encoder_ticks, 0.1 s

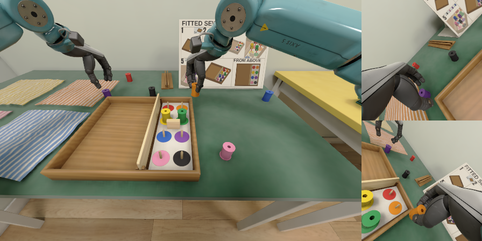R joints 134 23 -83 85 -100 76 -139, 687 -48 882, 1 0 -100, 92 40 1, 21, tips 15 28 124, 21 63 125, 4 65 126. L joints 132 46 -82 80 80 -77 28, 730 286 881, 0 0 -100, -99 10 0, 47, tips 15 -16 125, 21 -77 126, 4 -78 126. Torso joints 21. Base. Head 0 42. Camera 302 0 1070, 74 0 -67, 0 -100 0
3570,2315,1099,3021,910,2909,471,21,15,28,124,21,63,125,4,65,126,3550,2576,1111,2954,2960,1167,2368,47,15,-16,125,21,-77,126,4,-78,126,21,0,0,2048,2048,2525

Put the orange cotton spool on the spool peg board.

3572,2288,1100,3013,909,2910,482,7,14,35,122,20,58,124,4,61,124,3542,2571,1115,2872,2944,1177,2326,47,15,-16,125,21,-77,126,4,-77,125,21,0,0,2048,2048,2526
